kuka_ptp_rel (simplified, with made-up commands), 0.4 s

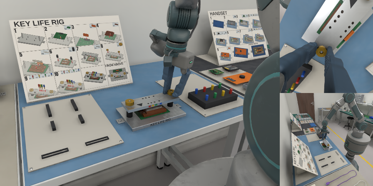R joints 0 35 111 7 30 41, 554 15 64, 6 6 -100, 73 67 9, 25. Torso joints 172. Base. Camera -105 198 396, 88 -11 -45, -12 -99 2

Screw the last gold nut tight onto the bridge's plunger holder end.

PTP_REL {A1 -0.90, A2 -0.01, A3 0.03, A4 -8.62, A5 -0.84, A6 57.44}
GRIP(16.2)
